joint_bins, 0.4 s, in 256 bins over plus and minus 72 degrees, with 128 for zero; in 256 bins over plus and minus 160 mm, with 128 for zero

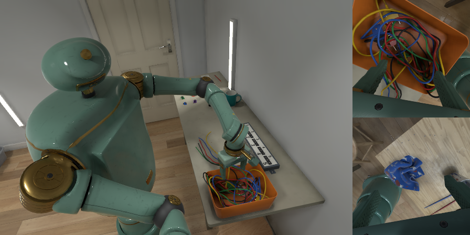R joints 55 -18 58 110 54 157 38, 388 -418 207, 0 0 -100, 0 -100 0, 110. L joints 80 26 -90 93 109 -103 47, 464 97 175, 0 1 -100, -80 -59 -1, 80. Torso joints 422. Base. Camera 453 -424 839, -28 76 -59, 96 24 -14

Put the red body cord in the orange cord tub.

128 127 128 129 128 128 128 255 127 140 128 141 127 129 129 186 128 128 128 128
